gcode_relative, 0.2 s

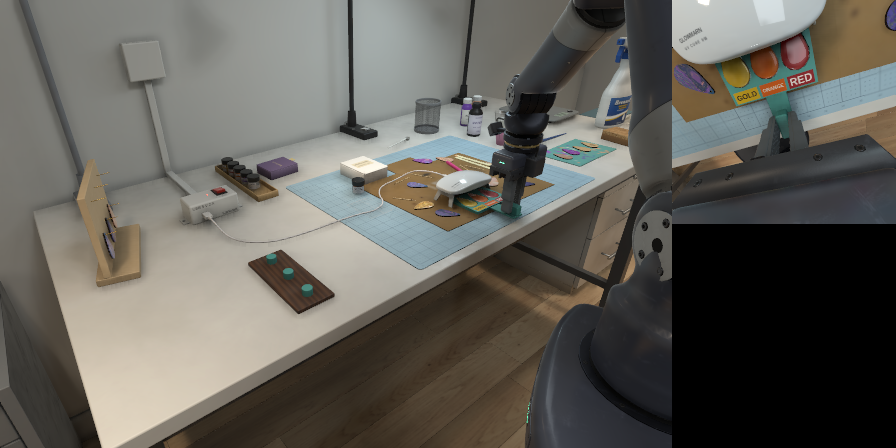R 301 -395 779, 0 0 -100, -41 -91 0, 15. Base. Camera 181 473 1193, 46 -74 -49, -86 -52 -3

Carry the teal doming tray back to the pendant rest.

G91 G1 X-25.5 Y11.5 Z7.2 A0.0 B0.0 C0.0 S8.3
